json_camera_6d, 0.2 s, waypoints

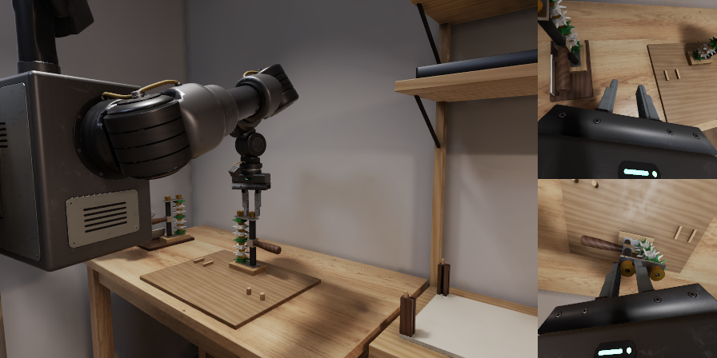R -52 103 1063, 1 99 11, -95 -2 30, 25. L -426 121 1237, 64 66 40, 47 9 -88, 33. Base. Camera 418, -2 -99 -11
{"right": {"position": [-0.052, 0.103, 1.063], "rotation": [-0.304, 0.108, -0.947, -0.953, -0.019, 0.304], "gripper": 0.025}, "left": {"position": [-0.426, 0.121, 1.237], "rotation": [0.614, -0.748, 0.253, 0.467, 0.085, -0.880], "gripper": 0.033}, "base": [0.000, 0.000, 0.000]}

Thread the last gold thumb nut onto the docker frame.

{"right": {"position": [-0.052, 0.104, 1.063], "rotation": [-0.418, 0.104, -0.902, -0.908, -0.032, 0.417], "gripper": 0.040}, "left": {"position": [-0.427, 0.121, 1.238], "rotation": [0.614, -0.748, 0.253, 0.467, 0.086, -0.880], "gripper": 0.033}, "base": [0.000, 0.000, 0.000]}
